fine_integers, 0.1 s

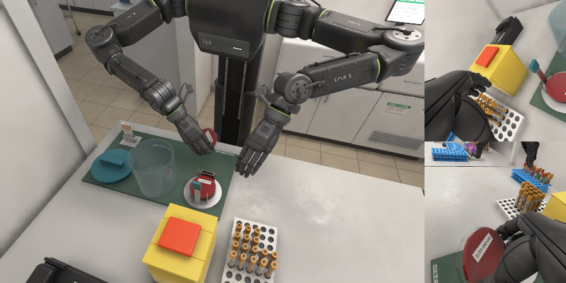R 422 66 154, -41 26 -87, 61 79 -6, 81, tips 13 -6 104, 17 88 105, 3 86 105, -10 79 102, -23 82 89. L 492 238 227, 0 -1 -100, -95 30 0, 81, tips 13 20 98, 18 -98 99, 3 -99 100, -11 -99 97, -23 -95 80. Base. Camera 912 297 711, -64 -27 -72, -40 91 2
42194,6630,15440,-8742,-24900,-1529,8060,1253,-647,10441,1721,8761,10468,318,8626,10547,-1043,7929,10241,-2339,8154,8901,49240,23774,22708,18507,-25299,93,8060,1290,1978,9841,1758,-9821,9912,320,-9878,9956,-1087,-9892,9674,-2345,-9516,8039,0,0,0

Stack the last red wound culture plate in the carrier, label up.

43330,7401,14887,-7215,-26902,-1370,6640,1315,1285,10688,1642,8033,10672,324,7909,10531,-1039,7881,10247,-2338,8152,8902,49245,23773,22706,18506,-25303,103,8060,1283,2075,9775,1774,-9897,9888,323,-9878,9953,-1082,-9847,9687,-2378,-9655,7908,-3,-3,0
